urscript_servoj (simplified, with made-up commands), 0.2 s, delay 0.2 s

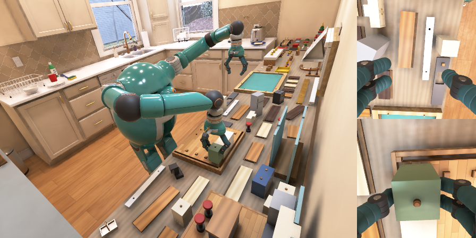R joints 102 51 -88 90 -79 79 58, 504 -131 104, 0 0 -100, -100 -1 0, 43, tips 0 -30 145, 12 30 147, -12 30 146. L joints 100 92 -66 105 -68 104 -140, 400 356 280, 0 0 -100, -100 -1 0, 59, tips 0 38 145, 12 -37 147, -12 -37 146. Torso joints 477. Base. Camera 794 -684 639, -56 66 -51, 80 58 -13
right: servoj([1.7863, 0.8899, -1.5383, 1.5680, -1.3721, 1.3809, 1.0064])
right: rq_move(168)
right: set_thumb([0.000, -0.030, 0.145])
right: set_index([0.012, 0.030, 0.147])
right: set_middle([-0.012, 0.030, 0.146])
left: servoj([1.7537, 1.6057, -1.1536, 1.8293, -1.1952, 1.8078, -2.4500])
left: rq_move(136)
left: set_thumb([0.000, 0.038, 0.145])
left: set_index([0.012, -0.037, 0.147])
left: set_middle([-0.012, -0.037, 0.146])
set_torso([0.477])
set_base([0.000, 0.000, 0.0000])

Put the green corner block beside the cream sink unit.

right: servoj([1.7722, 0.8780, -1.5446, 1.5614, -1.3814, 1.3720, 1.0061])
right: rq_move(199)
right: set_thumb([0.000, -0.019, 0.142])
right: set_index([0.012, 0.020, 0.144])
right: set_middle([-0.012, 0.021, 0.144])
left: rq_move(135)
left: set_thumb([0.000, 0.039, 0.145])
left: set_index([0.012, -0.038, 0.147])
left: set_middle([-0.012, -0.038, 0.146])
set_base([0.000, 0.000, 0.0001])
